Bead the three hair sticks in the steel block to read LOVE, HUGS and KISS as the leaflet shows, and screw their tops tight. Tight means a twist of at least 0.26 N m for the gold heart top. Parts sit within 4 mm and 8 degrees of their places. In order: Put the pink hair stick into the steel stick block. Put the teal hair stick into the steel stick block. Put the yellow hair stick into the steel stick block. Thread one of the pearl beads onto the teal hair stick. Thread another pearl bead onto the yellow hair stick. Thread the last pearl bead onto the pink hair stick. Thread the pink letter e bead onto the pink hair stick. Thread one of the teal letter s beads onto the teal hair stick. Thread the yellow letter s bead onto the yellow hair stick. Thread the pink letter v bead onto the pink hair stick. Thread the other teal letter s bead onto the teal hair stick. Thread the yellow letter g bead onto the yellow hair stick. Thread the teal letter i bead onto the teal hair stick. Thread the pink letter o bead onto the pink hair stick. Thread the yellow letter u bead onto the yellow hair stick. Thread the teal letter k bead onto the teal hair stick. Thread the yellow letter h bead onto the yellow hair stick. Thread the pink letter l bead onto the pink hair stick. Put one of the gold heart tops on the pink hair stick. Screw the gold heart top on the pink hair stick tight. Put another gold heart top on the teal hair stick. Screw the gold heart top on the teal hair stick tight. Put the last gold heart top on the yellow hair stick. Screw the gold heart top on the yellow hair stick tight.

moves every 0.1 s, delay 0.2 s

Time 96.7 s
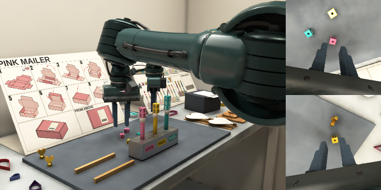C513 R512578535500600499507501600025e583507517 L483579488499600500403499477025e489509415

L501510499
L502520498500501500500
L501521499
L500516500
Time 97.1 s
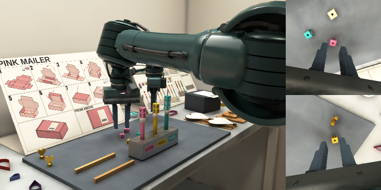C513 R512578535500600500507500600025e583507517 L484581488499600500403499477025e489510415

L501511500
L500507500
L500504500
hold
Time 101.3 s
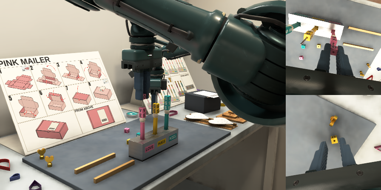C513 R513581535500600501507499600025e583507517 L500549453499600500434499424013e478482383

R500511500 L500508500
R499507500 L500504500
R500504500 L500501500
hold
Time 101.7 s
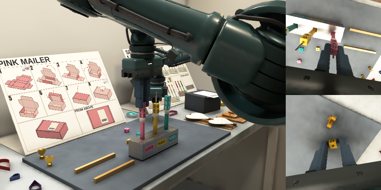C513 R514587535500600500508500600025e583511517 L500554453499600500434499425013e477484383

R500500500 L500500500
R500500500500500500485 L500500500500500500515
L500500500500500500512
hold
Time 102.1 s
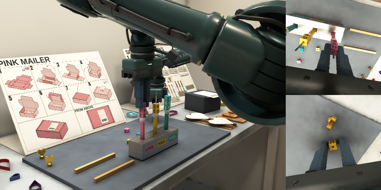C513 R514588536500600500508500600025e583511517 L500554453499600500434499425013e477485383

hold
R500500500500500500495
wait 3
R500486495500502500500 L487497510
R499472488500503500500 L474494520500499500500e502502509
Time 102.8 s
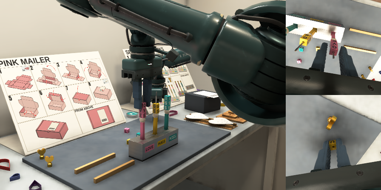C513 R514588535500600500508500600013e583511517 L500554453499600500434499425025e477485383

R498466478500506500500 L464494521501494499500e502503510
R499467469500509500500 L459495518501488500500
R499468463500509500500 L460496510500485500500
R498469462499510499500e500474494 L465498504500483500500
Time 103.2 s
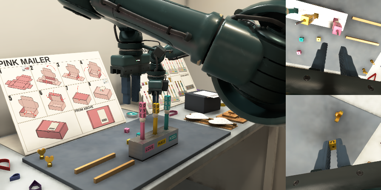C513 R513578530500600501513499599013e585505518 L490552460499600500438499422025e477486386

R498469461499510499500e498476493 L469500500501482501500
R498469461500510500500e498479493 L472502497500483501496
R498470462500510500500 L474504496500483500500
R498470462499510500500 L475506495500483500500
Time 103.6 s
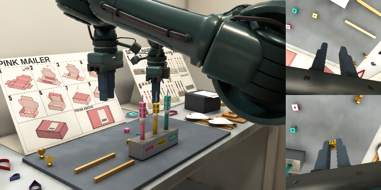C513 R513563513500600501528499596013e586494516 L474551462499600500459500409025e477488387

R498470461499510500500 L475508494501483501500
R498470461500510500500 L476509494501482501500
R498472460500510499500 L477512493500482500500e498504498
R498475458499510499500 L478514492500483500500
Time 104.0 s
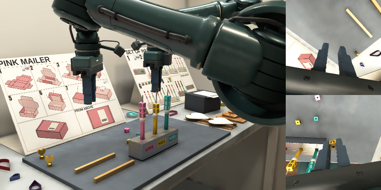C513 R512550496499600500543500590013e585485512 L462553460499600500485500401021e475490386

R498482456500511500500 L479514492500483500500
R498490455500510500500 L479515491500483500500
R498499460500509500500 L479517490500483500500
R498505469499507500500e488494486 L479517491500483500500
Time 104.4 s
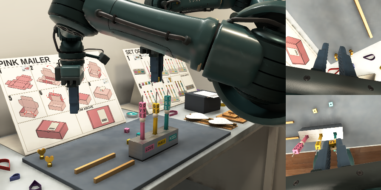C513 R511539477500600501557500582013e580477505 L453559456499600500512500401021e474493385

R499505483 L480517491500483500500
R500502495 L480516491500483501500
L480517491500482501500
L480517490501482500500
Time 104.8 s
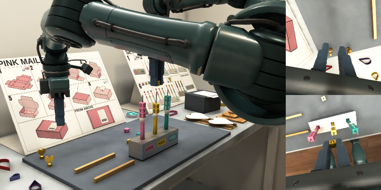C513 R510540463500600500565500576013e575474499 L443567452499600500538500407021e473498384

L480516490501484500500
L482513492500486500500e500508503
L490508496500492500500e501502504
Le500500501
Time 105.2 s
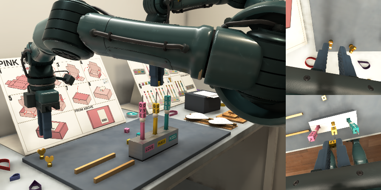C513 R510540463500600500564500576013e575475499 L434574447499600501561501421021e472503383

L500500500500500501500
hold
L500500500
R500501500
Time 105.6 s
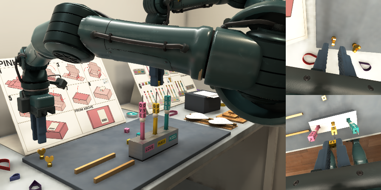C513 R510540463500600500564500576013e575475499 L432576446499600500567501425021e472504384

R500506502500502500500
R501511504500503500500
R501512503500502500500
R501510501
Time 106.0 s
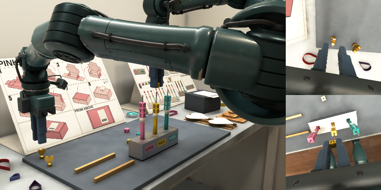C513 R510541464500600500566500575013e575475499 L432576446498600500566501425021e472503384

R500507500
R500504500
hold
hold
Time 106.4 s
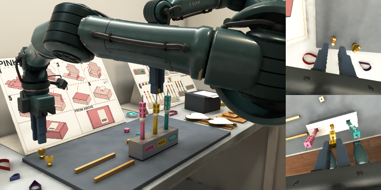C513 R511545464500600500567500575013e575477500 L432576446498600500566501425021e472503384

hold
R499508499
R498515499
R498515499
R499512499
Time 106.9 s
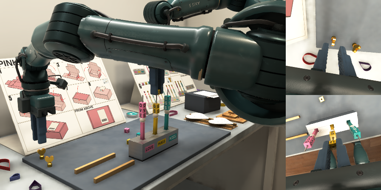C513 R510547464500600500567500575013e574477500 L432576446498600500566501425021e472503384

R500508499
R500504499500500500515
R500501499500500500512
R500501500
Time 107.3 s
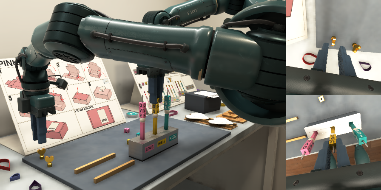C513 R510552464500600500567500575013e573480500 L432576446498600500566501425021e472503384

hold
hold
hold
hold
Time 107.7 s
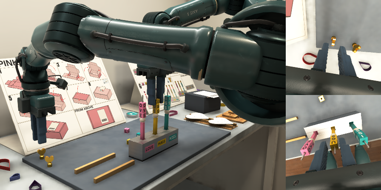C513 R510553464500600500567500575025e572480500 L432576446498600500566501425021e472503384

R490497509
R479496518
R475503525500499500500
R476511530500498500500
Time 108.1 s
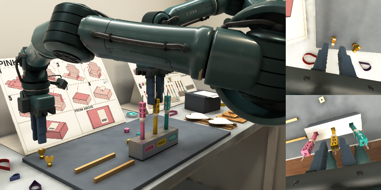C513 R508552465500600500567500575025e572480500 L432576446498600500566501425021e472503384

R483522530500497501500
R491532527500496501500
R497537524501496501500
R500537522501496500500
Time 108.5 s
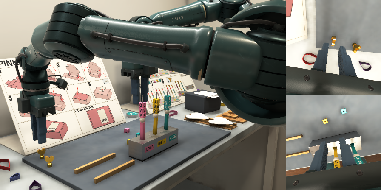C513 R498557477500600500565500576025e568488501 L432576446498600500566501425021e472503384

R500534519500496500500
R500529516500497501500
R500517510
R501505503500499500500
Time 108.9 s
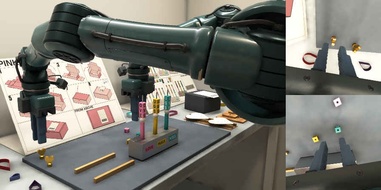C513 R498573487500600500560500580025e567497504 L432576446498600500566501425021e472503384

R500500500
hold
R500501500
R501510501500499500500
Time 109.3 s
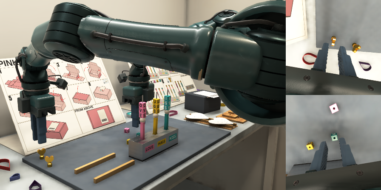C513 R498578490500600500558500581025e568500505 L432576446498600500566501425021e472503384

R502518501500497500500
R502519501
R501516500e497504498
R500512500e497504498
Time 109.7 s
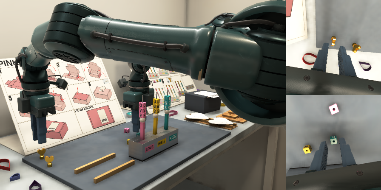C513 R498583490500600500556500583025e567502505 L432576446498600500566501425021e472503384

R500507500e498503499
Re499502500
R500500500
hold
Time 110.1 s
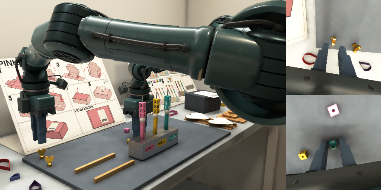C513 R498588491500600500556500583025e566504504 L432576446498600500566501425021e472504384

R500500500500500500485
hold
hold
hold
R500500500500500500495
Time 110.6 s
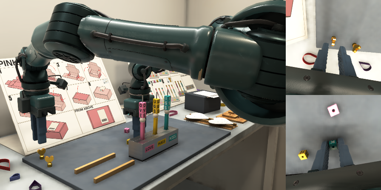C513 R498587490500600500556500583015e566505505 L432576446498600500566501425021e472503384

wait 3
R500483500
R500465500500501500500
R500455500500502500500
R501453500500503500500
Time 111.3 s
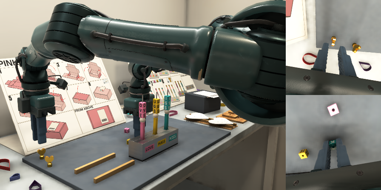C513 R498585490500600500556500583013e567503505 L432576446498600500566501425021e472503384

R504452497
R509453492500503499500
R516457487500503499500
R522461482500503500500
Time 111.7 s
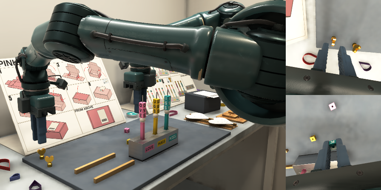C513 R499564490499600500559500581013e571492505 L432576446498600500566501425021e472503384

R528466478500503500500e521473501
R530472475500503499500e521474499
R528480477500503499500
R523487482499503499500
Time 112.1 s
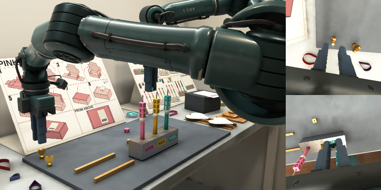C513 R509546482499600501562500578013e579480506 L432576446498600500566501425021e472504384

R513494490
R504499497
hold
hold
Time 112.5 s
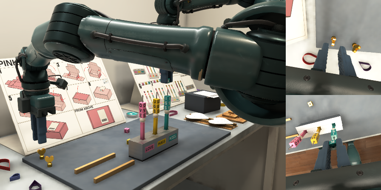C513 R518539474500600500565500576013e585474506 L432576446498600500566501425021e472504384

R501506499500502500500
R502511498500503500500
R502512499500502500500
R500510500
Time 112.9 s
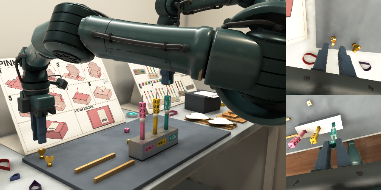C513 R519541474500600500567500575013e585474506 L432576446498600500566501425021e472504384

R500507500
R500504500
R500502500
hold
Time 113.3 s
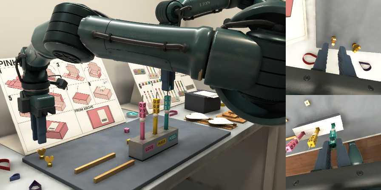C513 R519545474500600500567500574013e584476507 L432576446498600500566501425021e472504384

hold
hold
R499505500
R499510501
R499509501
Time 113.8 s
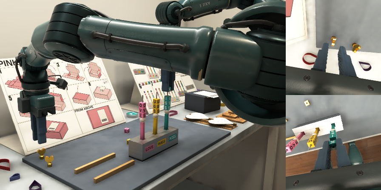C513 R519546474500600500568500574013e584476507 L432576446498600500566501425021e472504384

R499505501500500500515
R499502500500500500512
R500501500
hold
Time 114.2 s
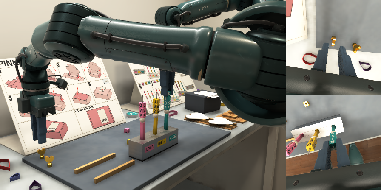C513 R519549474500600500568500574015e583478507 L432576446498600500566501425021e472504384

hold
hold
R489497509
R476497518
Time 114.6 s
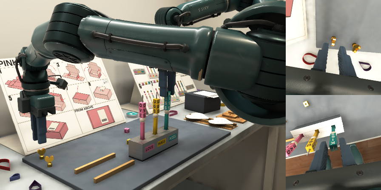C513 R519549474500600500568500574025e583478507 L432576446498600500566501425021e472504384

R468505519500498500500
R465516514500496500500
R469528504501494501500
R474537495501493501500
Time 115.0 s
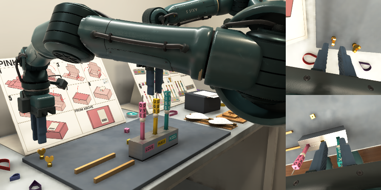C513 R508550481500600500566500575025e578481506 L432576446498600500566501425021e472504384

R478541489500492501500
R480541487500492501500
R482538488500493501500
R485532489500494500500
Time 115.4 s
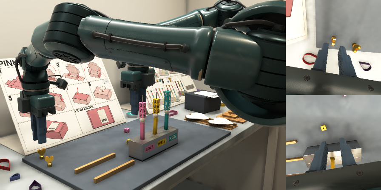C513 R497566478500600500558500582025e567492501 L432576446498600500566501425021e472504384

R491519493
R497506498501499501500
hold
hold
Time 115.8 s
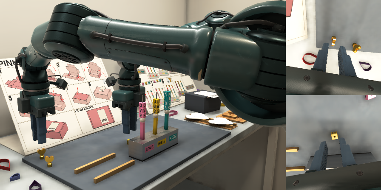C513 R491578475500600500552500585025e559501496 L432576446498600500566501425021e472504384

R500510502500501500500e499502499
R501519504
R501520502499501500500
R500516501
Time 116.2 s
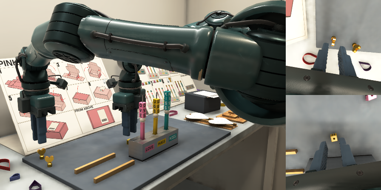C513 R491579475499600501552500585025e559501496 L432576446498600500566501425021e472503384

R500511500
R500507500
hold
R500501500
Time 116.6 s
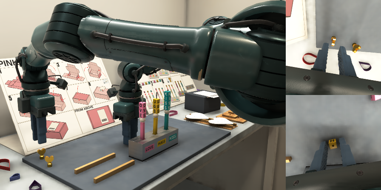C513 R491587476500600500553500585025e559505496 L432576446498600500566501425021e472504384

R500500500500500500485
hold
hold
hold
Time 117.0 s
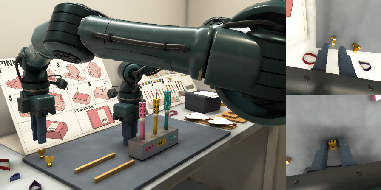C513 R491587476500600500553500585019e558506496 L432576446498600500566501425021e472504384

R500500500500500500495
R500500500500500500495
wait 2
R500484500500501500500
R500467500500502500500
R500457500501503500500
R500454500500503499500
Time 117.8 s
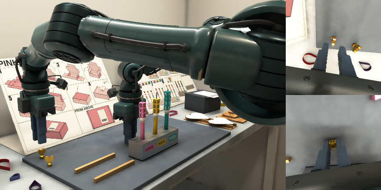C513 R491585476500600500554500584013e559504496 L432576446498600500566501425021e472504384

R503452498500503499500
R508454495500503500500
R515457490500503500500
R520460487500504499500
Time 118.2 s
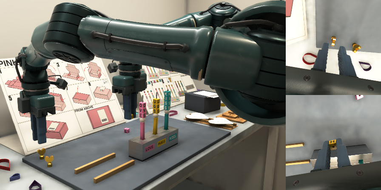C513 R492564475500600500557500582013e562493497 L432576446498600500566501425021e472504384

R526465483500504499500e518472502
R529470481500504499500e520473502
R527478482500503500500
R523486485499503500500
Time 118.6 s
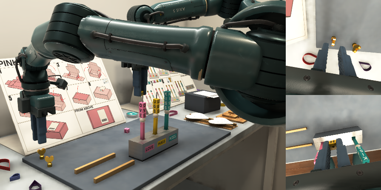C513 R501547470500600501562500579013e569481498 L432576446498600500566501425021e472504384

R513493492499502499500
R504498498
hold
hold
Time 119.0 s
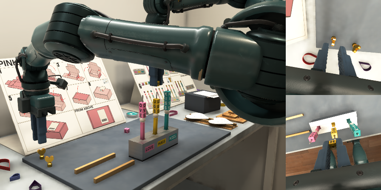C513 R510539464499600500565500576013e575474499 L432576446498600500566501425021e472504384

R501506501500502500500
R501512502500503500500
R501513502
R501510501
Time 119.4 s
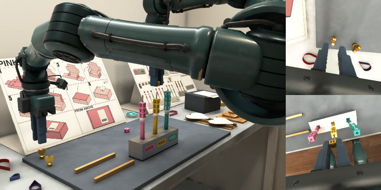C513 R511540463500600500566500575013e575475499 L432576446498600500566501425021e472503384

R500507500
R500504500
R500502500
hold
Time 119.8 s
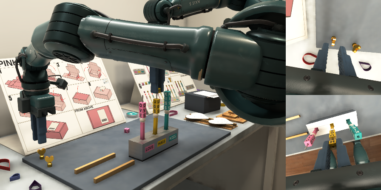C513 R511545464500600500567500574013e575476500 L432576446498600500566501425021e472503384

hold
R499505499
R498510499
R498509499
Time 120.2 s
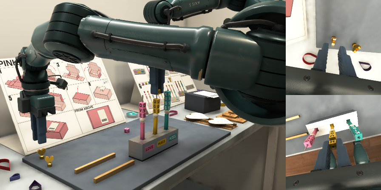C513 R511546464500600500567500574013e575477500 L432576446498600500566501425021e472503384

R498506499500500501515
R499503500500500501512
hold
hold
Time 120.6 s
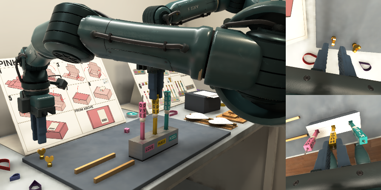C513 R510549464499600500567500574018e573478500 L432576446498600500566501425021e472503384

hold
hold
hold
R490499510
R480499521500499500500
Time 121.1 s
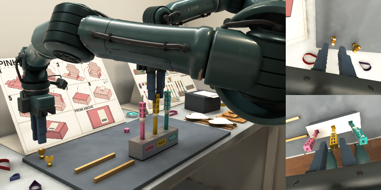C513 R510549464499600500567500574025e573478500 L432576446498600500566501425021e472503384

R476507529500496500500
R477515533500494500500
R479520535500492500500
R480522536500491500500
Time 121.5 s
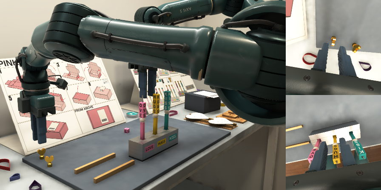C513 R503550472500600500565500576025e571482500 L432576446498600500566501425021e472503384

R481524536501491500500
R482525535501492501500
R483528533500492501500
R484531529500492501500
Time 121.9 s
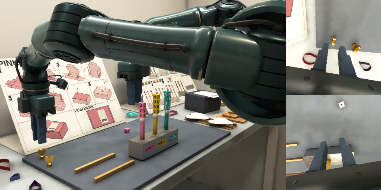C513 R494560488501600500555500584025e566493501 L432576446498600500566501425021e472503384

R489532520501495501500
R494529510501498501500
R497517504
R499505501500499500500
